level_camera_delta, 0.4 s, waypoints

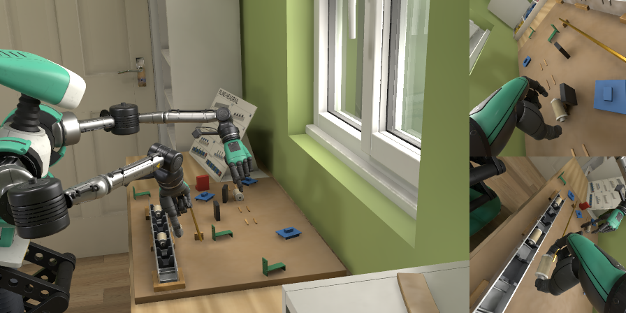R -166 582 1300, 20 97 -11, -19 14 97, 34, tips 15 12 124, 15 77 125, 6 45 63, -10 43 56, -22 42 51. L -13 618 1702, 15 99 2, -21 1 98, 44, tips 15 -6 124, 15 -87 125, 6 -43 74, -10 -40 66, -21 -39 59. Base. Camera 686, -1 30 96, 100 4 0

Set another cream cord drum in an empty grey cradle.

R475521472497500500485t501512499i501489499m500500500r500500500l501499501 L500500500500500500499t500500500i500500500m500500500r500500500l500500500 B500500500
